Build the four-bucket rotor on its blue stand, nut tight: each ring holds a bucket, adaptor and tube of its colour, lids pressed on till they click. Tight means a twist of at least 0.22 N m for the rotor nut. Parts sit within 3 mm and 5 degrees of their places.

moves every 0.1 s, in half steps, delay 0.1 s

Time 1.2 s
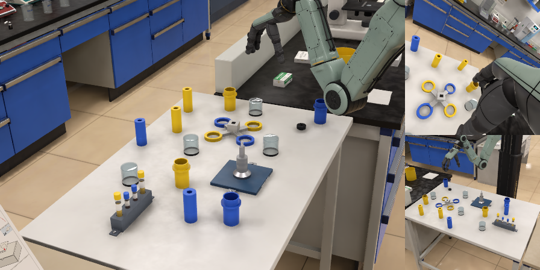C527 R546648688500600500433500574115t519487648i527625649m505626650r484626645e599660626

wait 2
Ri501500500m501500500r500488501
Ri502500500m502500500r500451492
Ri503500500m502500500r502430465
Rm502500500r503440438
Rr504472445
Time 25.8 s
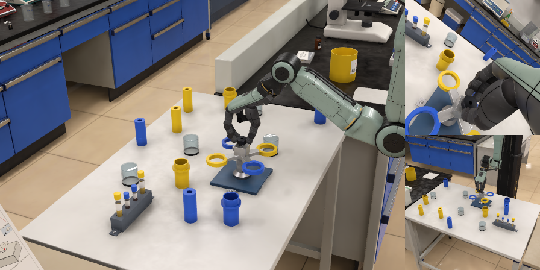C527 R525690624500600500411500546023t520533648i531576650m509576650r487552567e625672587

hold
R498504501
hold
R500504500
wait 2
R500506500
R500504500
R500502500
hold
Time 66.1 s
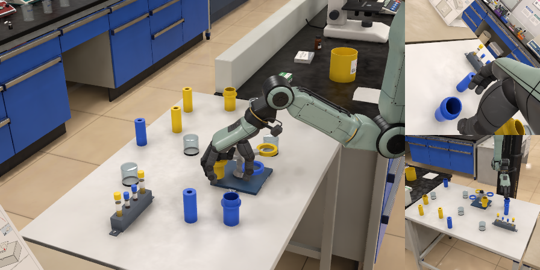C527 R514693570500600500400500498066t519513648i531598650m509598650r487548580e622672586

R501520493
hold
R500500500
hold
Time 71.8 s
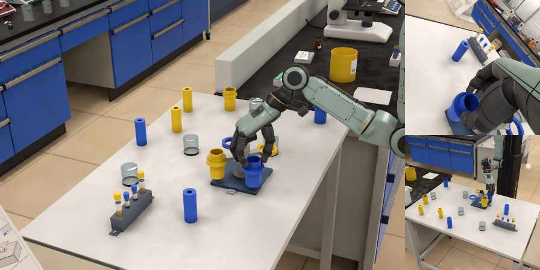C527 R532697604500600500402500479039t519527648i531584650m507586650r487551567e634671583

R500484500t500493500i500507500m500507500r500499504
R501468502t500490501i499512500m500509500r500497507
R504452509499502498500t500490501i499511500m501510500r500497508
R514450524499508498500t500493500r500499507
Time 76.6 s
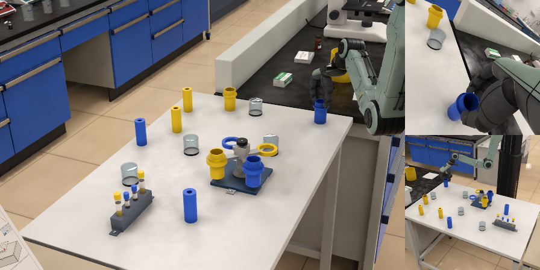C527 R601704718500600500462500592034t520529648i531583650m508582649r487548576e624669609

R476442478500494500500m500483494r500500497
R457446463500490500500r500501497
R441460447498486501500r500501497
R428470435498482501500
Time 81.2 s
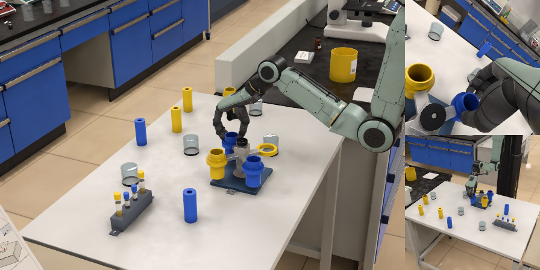C527 R517698643500600500411500546035t519528648i531582650m508582650r487552568e616671593

Rt500499500i500501500m500501500
R500502500
Rt500500499i500501499m500501499
R500498500m500501500
R500492500t500496500i500505500m500505500r500500501
R500484500t500492500i499509500m500510500r500498505
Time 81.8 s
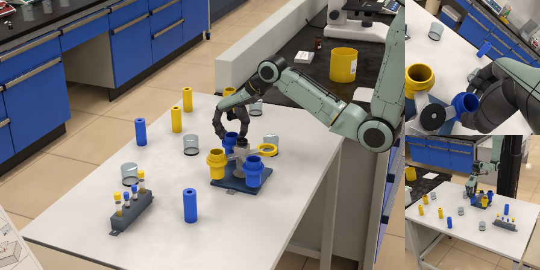C527 R517697643500600500411500546040t519525648i531585649m508584650r487552568e616671593

R499468503t500489500i500511500m500512500r500497508
R500452509t500490500i500511500m500511500r500497508
R500450527500504500500t500495500i500506500m500506500r500499506
R499456549500510500500r500500504
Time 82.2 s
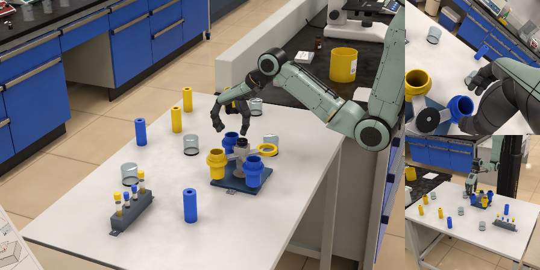C527 R517691644500600500411500546062t519515648i531596650m508596650r487549575e614671594

R500474573499514498500
R503490592499518498500
R503500601500518500500r500500501
R501506602503518501500
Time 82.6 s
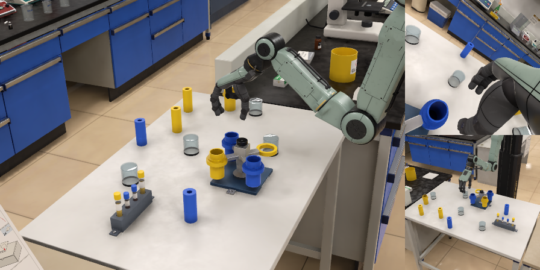C527 R518685659500600499417501555066t519514648i531599650m508599649r487549579e606668602

R502508604503520501500
R502508604502520499500
R502508604502520499500
R502508604503520501500
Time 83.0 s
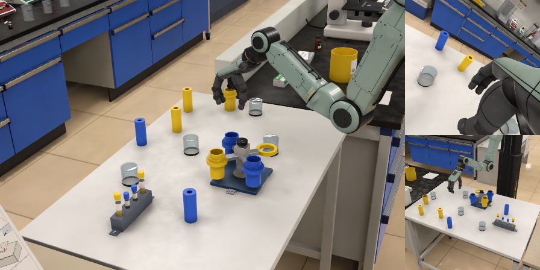C527 R518686685500600499427501568066t519514648i531599650m508599649r487549580e598664615

R502508604503520501500
R502508604503520501500
R501508602503520501500
R501508602503520501500
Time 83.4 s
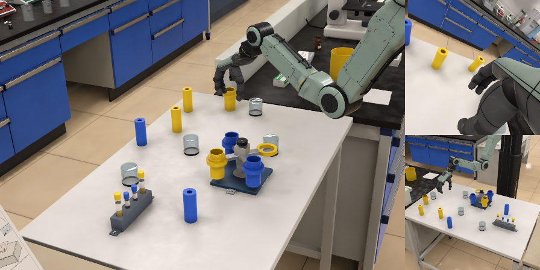C527 R518688705500600499436501577066t519514648i531599650m508599649r487549580e594659624

R502508604503520501500
R503508603503520501500
R502506599504518500500
R500508596504518500500
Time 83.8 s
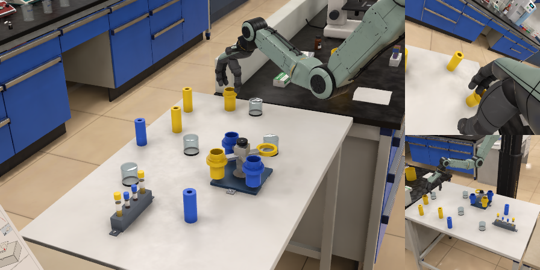C527 R518690728500600498449501586066t519514648i531599650m508599649r487549580e589650638

R500512587503516501500
R500518573503514501500
R499526549503510501500
R501530524
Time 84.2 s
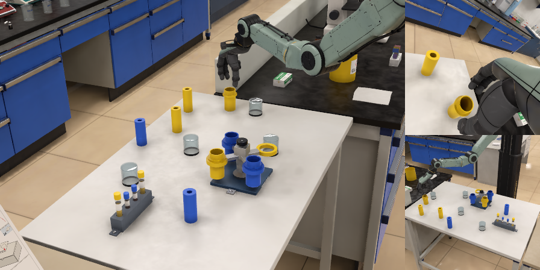C527 R519693747500600499460501591066t519514648i531599650m508599649r487549580e583637651

R499522507504502500500
R498508501
hold
hold
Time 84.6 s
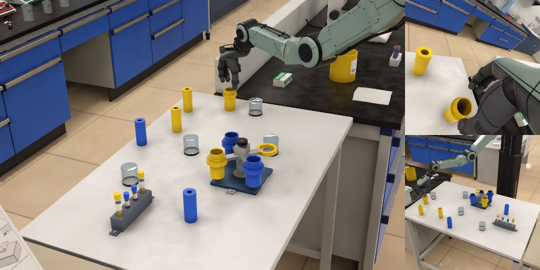C527 R519697750500600500462500592066t519514648i531599650m508599649r487549580e582634653

R500520500500500500500t500504500i500497500m500497500
R500538500t500508500i500493500m500494500
R499536498t500510500i500490500m500491500
R500522500t500511500i500489500m500489500
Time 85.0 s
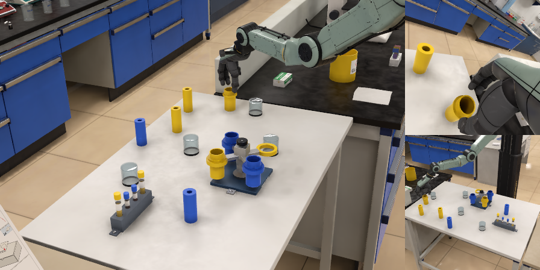C527 R519701750500600500462500592060t519517648i531596650m508596650r487549580e582633653

R500512500t500510500i500489500m500489500
R500506500t500509500i500489500m500489500
Rt500497500i500493500
Rt501510498i499497499m500497498r500500498
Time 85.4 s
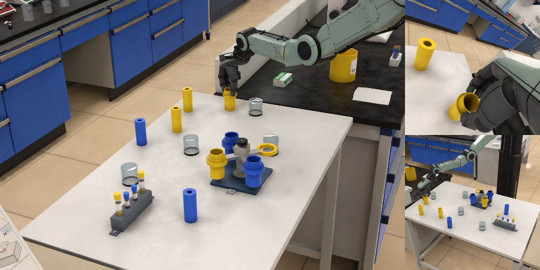C527 R519704751500600500462500592038t519526649i531583650m508584650r487549580e582632654

Rt503525493i498493497m499493496r500500496
Rt504537489i498489496m499489495
R501496497t503533490i498486496m499487495r500500496
R502476495t502532490i498482495m500483494r500500497
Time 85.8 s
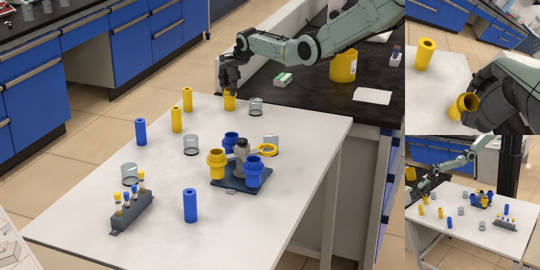C527 R518705750500600500462500592035t520529648i530584650m508583649r487549576e582632654

R502454490r500500497
R504448476r500501497
R509454460m500484495r500501497
R511462446
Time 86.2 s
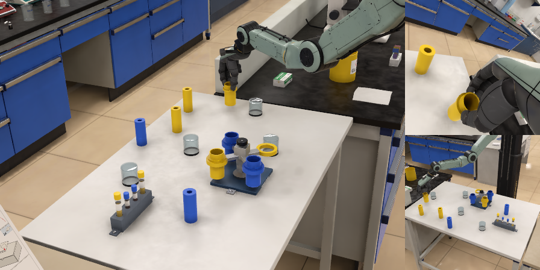C527 R519697748500600500462500592034t520529648i531583649m508583649r487549572e584638650

R512472434r500501497
R514480424
R518484413
R519484402r500501498
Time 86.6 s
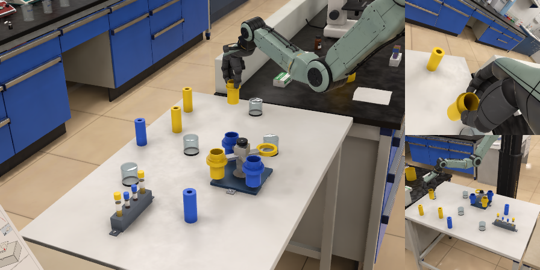C527 R522690734499600501462499592034t520529648i531583649m508583650r487550569e588649639

R519484397
R521484396
R521486396
R521486396
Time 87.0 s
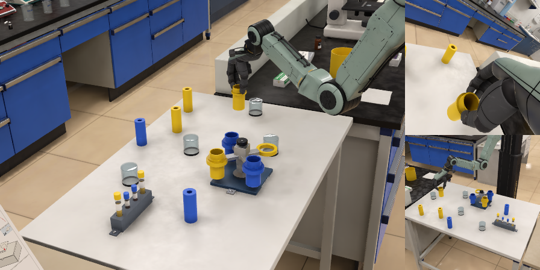C527 R527686709499600501462498592034t520529648i531583649m508583650r487551567e597662619

R521484396
R519484397
R519484397
R521484396
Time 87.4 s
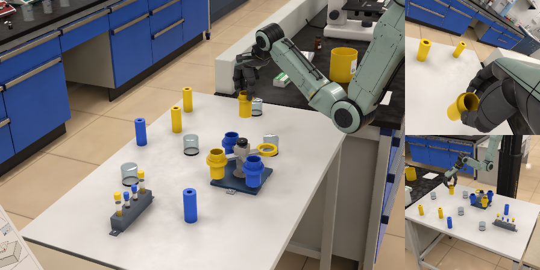C527 R532683689499600501462498592034t520529648i531583649m508583650r487551567e603666609

R521484396
R519484397
R519484397
R519486397
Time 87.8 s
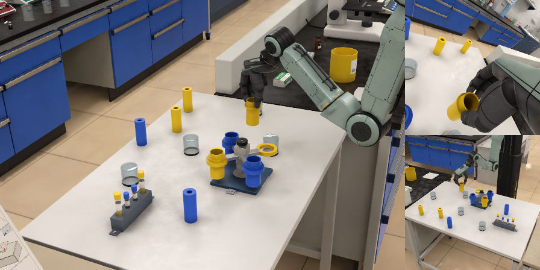C527 R536679666499600501462499592034t520529648i531583649m508583650r487551567e611670598

R521486396
R520486399
R516494410
R514504424
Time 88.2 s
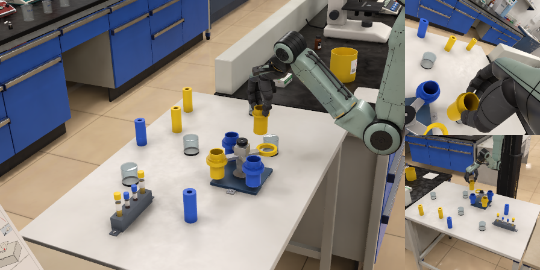C527 R541676641499600501462498592034t520529648i531583649m508583650r487551567e622672588

R509518449
R505528473
R502522490
hold
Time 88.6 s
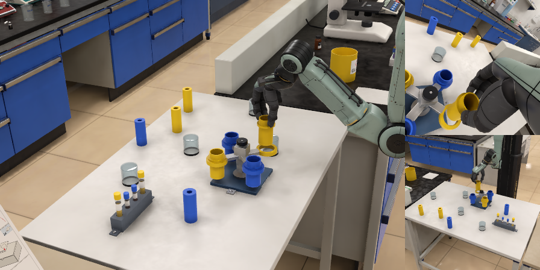C527 R543679631500600501462499592034t520529648i531583649m508583650r487551567e627672587

hold
hold
R502500499
R504502498t501532490i498483496
R504504498
